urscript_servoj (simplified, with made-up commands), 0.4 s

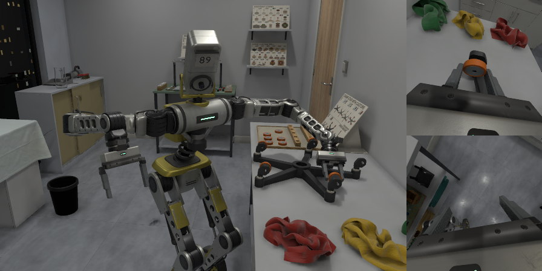R joints 80 112 -65 121 -83 81 11, 317 -470 183, 38 0 -93, 0 -100 0, 110. L joints 81 74 -98 90 -35 29 -69, 547 310 82, 61 -62 -50, -71 -70 1, 49. Torso joints 314. Base. Camera 1140 -818 634, -75 58 -31, 61 79 0
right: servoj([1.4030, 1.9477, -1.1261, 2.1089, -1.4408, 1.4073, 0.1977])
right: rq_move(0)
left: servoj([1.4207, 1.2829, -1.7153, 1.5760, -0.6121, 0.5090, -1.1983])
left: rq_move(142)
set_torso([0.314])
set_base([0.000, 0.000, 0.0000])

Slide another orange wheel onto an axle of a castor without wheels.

left: servoj([1.4236, 1.2687, -1.7165, 1.5698, -0.6187, 0.5027, -1.1873])
left: rq_move(165)
set_base([0.000, 0.000, -0.0004])
